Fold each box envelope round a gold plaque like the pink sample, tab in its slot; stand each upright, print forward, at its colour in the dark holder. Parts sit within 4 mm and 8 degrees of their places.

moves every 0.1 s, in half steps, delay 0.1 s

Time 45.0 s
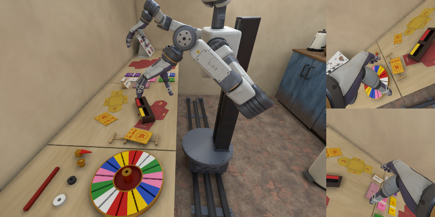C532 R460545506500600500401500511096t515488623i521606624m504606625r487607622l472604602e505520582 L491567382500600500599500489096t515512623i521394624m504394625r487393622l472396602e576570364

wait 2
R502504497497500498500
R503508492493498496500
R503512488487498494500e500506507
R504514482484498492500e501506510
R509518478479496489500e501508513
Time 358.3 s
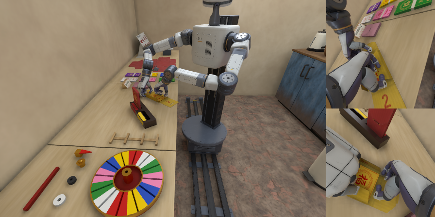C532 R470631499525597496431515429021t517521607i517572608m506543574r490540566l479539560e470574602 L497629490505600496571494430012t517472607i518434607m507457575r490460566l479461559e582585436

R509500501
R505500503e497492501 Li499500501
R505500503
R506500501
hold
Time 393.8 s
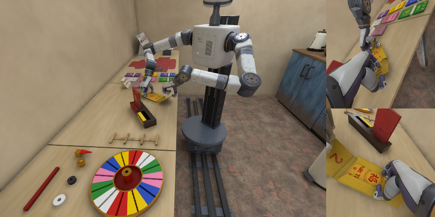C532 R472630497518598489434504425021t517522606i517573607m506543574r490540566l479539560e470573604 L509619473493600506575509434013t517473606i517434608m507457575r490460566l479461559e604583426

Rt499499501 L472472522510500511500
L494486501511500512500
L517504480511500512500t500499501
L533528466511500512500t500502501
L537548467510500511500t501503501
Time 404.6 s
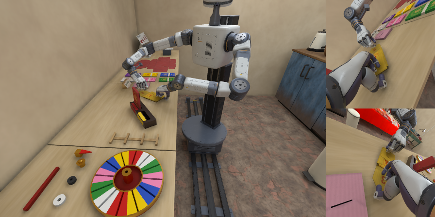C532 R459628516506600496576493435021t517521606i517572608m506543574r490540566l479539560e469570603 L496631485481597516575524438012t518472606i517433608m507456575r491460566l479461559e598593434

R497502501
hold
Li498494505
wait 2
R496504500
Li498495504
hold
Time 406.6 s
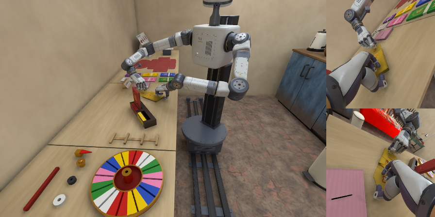C532 R458629516506600496577493436021t517521606i517572608m506543574r490540566l479539560e469570603 L495630486481597515575524439013t518472606i517432609m507456575r491460566l479461559e597593434

L499514502
L499516502i499499501
L499518502
L499518502i499499502
hold
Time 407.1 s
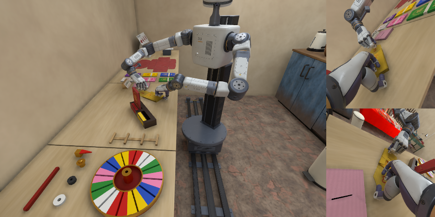C532 R458629516506600496577493436021t517521606i517572608m506543574r490540566l479539560e469570603 L494631486481597515575525439012t518472606i517433607m507456575r491460566l479461559e596593434

Li499499503
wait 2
R496512500502498501500t500502500i500498500 Li499499504
R491522499t501506499i501494498m500500498r500501498l500501498
R494524499t500503499i500497499m500500499r500501500l501500500
R497518498t501507498i501494498m500500497r500501498l500501498 Li499499504
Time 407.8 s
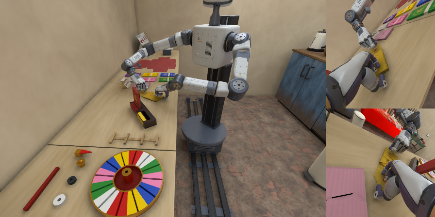C532 R457631516505600496577494437017t517525606i517569607m506544573r490540565l478539559e470571601 L494630486481597515575525439012t518472606i517434607m507456575r491460566l479461559e596593434

R502510497t500498500i500502501m500500501r500500501l500500501
R505508496t500498501l500500501
R506506494500500500500t499497502i499504502
R506506494t500498502
R505502496t500499502i499502501
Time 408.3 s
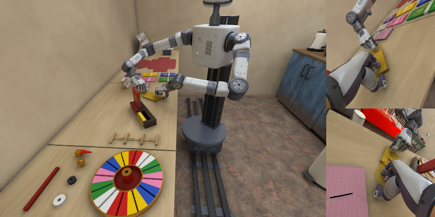C532 R458632516504600496577494437018t517523606i517569607m506543574r490541566l479539560e470572601 L494630486480597515575525439012t518472606i517434607m507456575r491460566l479461559e596593434

R502496497
R502488497 Li499498504
R502480497t500501500 L503518499
R505472496499500497500t499502499i500499500
R507468493498500496500 Li499497504
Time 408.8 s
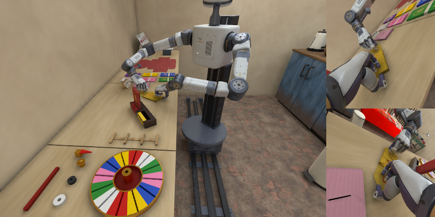C532 R459629515505600496577494437021t517521608i517571608m506543574r490541566l479539560e469570602 L494630486481597516575525439011t518472606i517434608m507456575r491460566l479461559e596593434

R511464490494500494500t500503499
R513464487494500491500t500504498e498488503
R518464483492498490500t500505498
R522468480493498489500
R526470476491500487500t500505499
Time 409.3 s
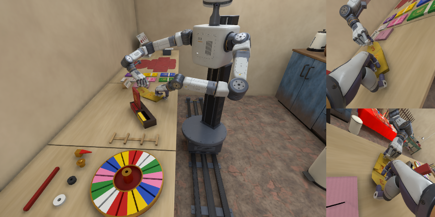C532 R461621513509599492577488437020t517521607i517570608m506543574r490541566l479539560e469568602 L494630486481597515575525439011t518472606i517434608m507456575r491460566l479461559e596593434

R523476479493500489500t500505499 Li499497504
R503486495498500499500
R479500511506500509500t501502500
R464518520508500510500t500498501
R464530520506500506500t500497501
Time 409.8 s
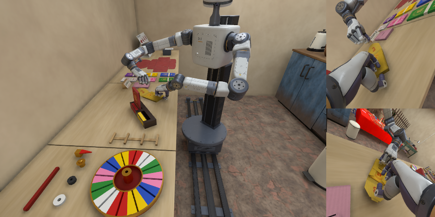C532 R463616511512599489576484438015t517527605i517570608m506543574r490541566l479539560e469568602 L494630486480597516575525439012t518472606i517434608m507456575r491460566l479461559e596593434

R474528515
hold
hold
Li499496504
hold
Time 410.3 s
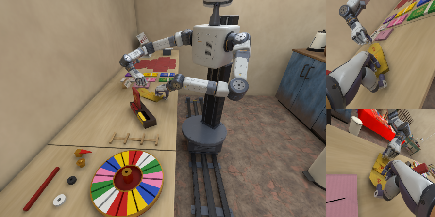C532 R459620514510599492577487437017t517524606i517570608m506543574r490541566l479539560e469569602 L494630486480597516575525439012t518472606i517434608m507456575r491460566l479461559e596593434

hold
hold
R486520500499500497500 Li499497503
R473538502498500496500
R469548500497500493500
R476544497496500495500e500514477
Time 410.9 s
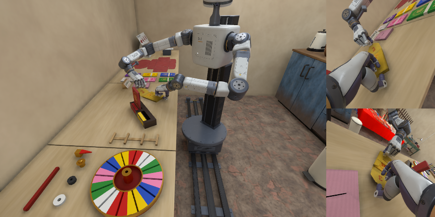C532 R456624515511599491577485437017t517524606i517570608m506543574r490541566l479539560e469570601 L494630486481597516575525439012t518472606i517433607m507456575r491460566l479461559e597593434

R486540492498500499500
R494532491501500503500 Li499497504
R501520491
R505510492502500501500
R504508493508500510500
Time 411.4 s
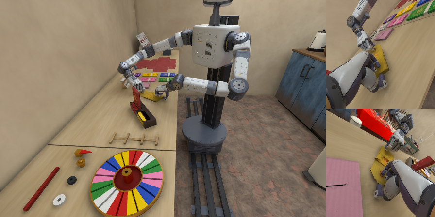C532 R453631513512599490577484438018t517524606i517570608m506543574r490541566l479539560e470573596 L494630486481597515575525439012t518472606i517433607m507456575r491460566l479461559e597593434

R504510493516500519500
R506512494520500522500i500501500
R505510496518500521500
R505510496514498516500
R506508494510498511500 Li499498504
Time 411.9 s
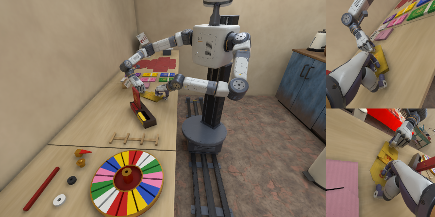C532 R454632513496600503578505437018t517522607i517568605m506543574r490541566l479539560e468570595 L494630486481597515575525439012t518472606i517433607m507456575r491460566l479461559e597593434

R506508494509500508500i499503503
R509508494507500507500
R510508492503500502500t499503498i499504504
R510508492498500496500i499506504
R511510490492500490500 Li499497505
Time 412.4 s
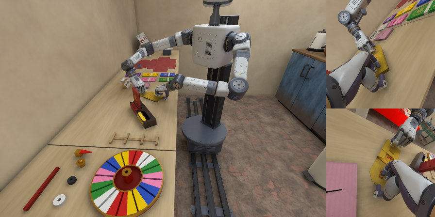C532 R454632512492599506577510437018t517522607i517567606m506543574r490541566l479539560e468569595 L494630486481597515575525439012t518472606i517434607m507456575r491460566l479461559e596593434

R510512492490498486500t499503498i499506504
R509514494489498484500i499505503
R509514494491500485500t500503498 Li498494505
R509514494493500489500 Li498493505
R509512494499498497500t500504499 Li498492505
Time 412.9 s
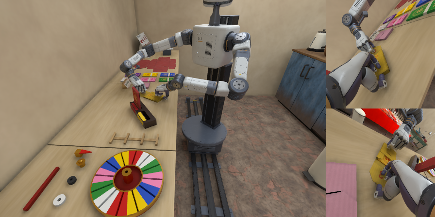C532 R455632511503600497577496437019t516523606i517571609m506543574r490541566l479539560e469572595 L495630486481597515575525439010t518472606i518437607m507456575r491460566l479461559e597593434

R509504494510498511500i499503501e493482493 Li498491505
R505496496518500521500e490470494 Li498490506
R497492501508500510500
R487492509492500490500t501504499 Li498489506
R480498513482500477500t501503500i500501500 Li497490506
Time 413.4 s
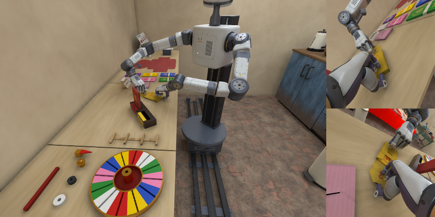C532 R455630512499600501578502437018t516525605i516574610m506543574r490541566l479539560e468569596 L495630486481597516575525439011t518472606i518435607m507456575r491460566l479461559e597593434

R480504513482500477500t501501501i501497499 Li497490506
R489506507489500484500t500498501i501497498
Rt500497501
Ri500499499 Li498491505
Ri500499500
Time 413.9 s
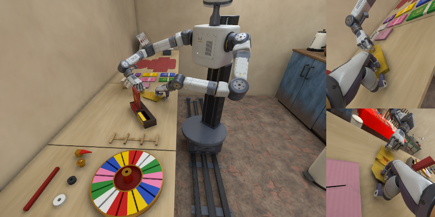C532 R453630513510599492577487438018t517524607i517571608m506543574r490541566l479539560e469572596 L495630486481597516575525439012t518472606i517433608m507456575r491460566l479461559e597593434

hold
L499514502
L501510503499496497500
L501506503
R497502501 L502508501i498494504
L503508499i499496504
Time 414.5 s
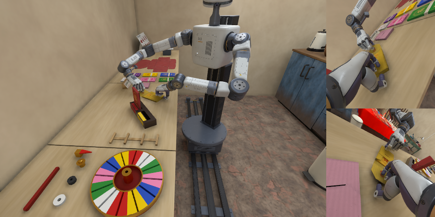C532 R453630513510599492577487438018t517524607i517570608m506543574r490541566l479539560e469572596 L495630486481597515576525440014t518472606i517430609m507456575r491460566l479461559e597593434

L503508499i499497503
L503510499i499499502
L500514500
L500518500i500501500
L500520500i500502500
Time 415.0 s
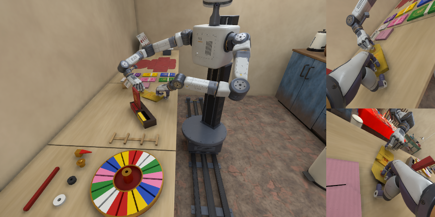C532 R453630513510599492577487438018t517524607i517570608m506543574r490541566l479539560e469572596 L495630486480597515576525440014t518472606i516429610m507456575r491460566l479461559e598593434

L500520500i500503500
Li500504500
L503518499i500504501
Li500505501
Li500506501
